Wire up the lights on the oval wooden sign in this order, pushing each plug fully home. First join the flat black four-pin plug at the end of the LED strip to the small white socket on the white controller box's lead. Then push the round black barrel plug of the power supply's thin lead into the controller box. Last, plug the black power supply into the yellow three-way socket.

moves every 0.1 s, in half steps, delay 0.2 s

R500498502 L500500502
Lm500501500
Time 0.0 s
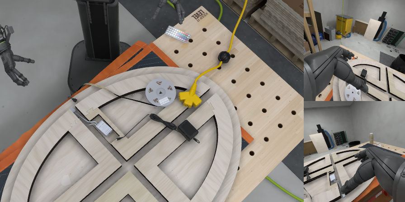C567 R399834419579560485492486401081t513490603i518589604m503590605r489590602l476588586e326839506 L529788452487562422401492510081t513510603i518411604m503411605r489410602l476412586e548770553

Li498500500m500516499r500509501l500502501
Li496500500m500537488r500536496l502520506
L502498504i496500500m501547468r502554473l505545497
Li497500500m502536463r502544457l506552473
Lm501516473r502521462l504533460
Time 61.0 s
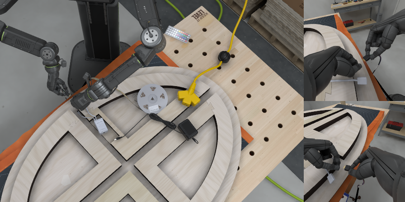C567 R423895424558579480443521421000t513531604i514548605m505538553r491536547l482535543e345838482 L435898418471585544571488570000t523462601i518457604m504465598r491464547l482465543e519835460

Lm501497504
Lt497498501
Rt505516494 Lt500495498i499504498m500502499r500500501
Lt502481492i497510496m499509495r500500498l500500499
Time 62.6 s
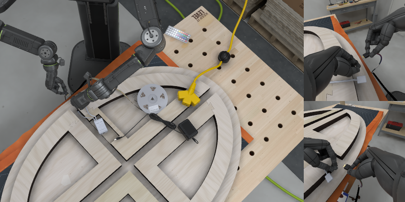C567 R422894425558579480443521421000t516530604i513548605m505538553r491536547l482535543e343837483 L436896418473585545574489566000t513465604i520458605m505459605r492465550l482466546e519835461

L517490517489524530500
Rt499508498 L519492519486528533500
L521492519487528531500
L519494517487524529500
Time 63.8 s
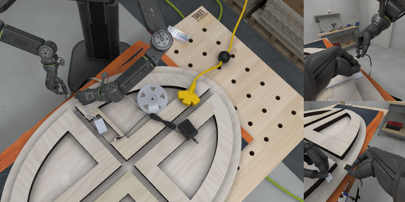C567 R422894425558579480443521421000t515530605i513548605m505538553r491536547l482535543e343837483 L440892423460581543588520544000t513464604i520458605m505459605r492465550l482466546e528848466

Lt499527503i499467502m499510473r500500502l500500501
Lt498539499i494460498m500505464l500501502
Lt501530498i495471497m501497471r500500502l500501503
Lt501522496i496483496l500501503
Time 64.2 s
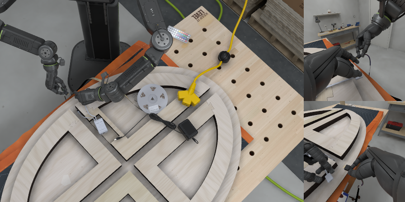C567 R422894425558579480443521421000t513530604i513548605m505538553r491536548l481535543e343837483 L440892423460581543588520544018t512482607i520435609m504469585r492465552l482466546e528848466

Li497493498r500500502
Li497497499
hold
Lt499494501i499502501r500501501
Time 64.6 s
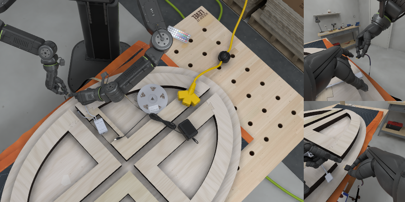C567 R422894425558579480443521421000t513530604i513548605m505538553r491536548l481535543e343837483 L440892423460581543588520544058t513509604i515411604m505464563r492466554l482467549e528848466

L500502502t500488501i500507501
L500504502502500500500t500484501i500511501
L500506502504500500500t500487500i500512500
L502508502t500488500i500513500
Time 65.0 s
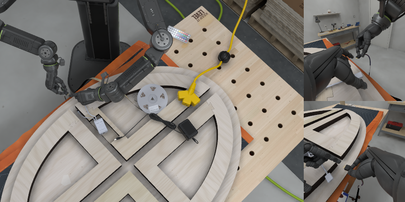C567 R422894425558579480443521421000t513530604i513548605m505538553r491536548l481535543e343837483 L440893423460581543588520544049t513502605i513416605m505464563r492466555l482467550e528848466

L502508502504500500500t500487500i500513500
L502508502504498500500t500492500i500513500
L500506502504498500500i500510500
L500506502504498500500t500498500i500505500
